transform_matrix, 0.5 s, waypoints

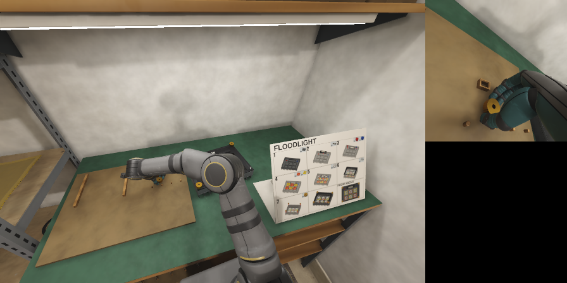R 552 213 22, 0 0 -100, 86 -51 0, 22, tips 13 20 105, 18 56 105, 3 55 105. Base. Camera 22 132 620, 75 -25 -62, -31 -95 0
matrix: 0.505 0.863 0.000 0.552 0.863 -0.505 0.000 0.213 0.000 -0.001 -1.000 0.022; gripper: 0.022; thumb: 0.013 0.020 0.105; index: 0.018 0.056 0.105; middle: 0.003 0.055 0.105
base: 0.000 0.000 0.000

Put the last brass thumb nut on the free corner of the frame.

matrix: 0.517 0.856 0.001 0.552 0.856 -0.517 -0.001 0.211 -0.001 0.001 -1.000 0.056; gripper: 0.004; thumb: 0.013 0.031 0.102; index: 0.018 0.050 0.104; middle: 0.003 0.050 0.104
base: 0.000 0.000 0.001
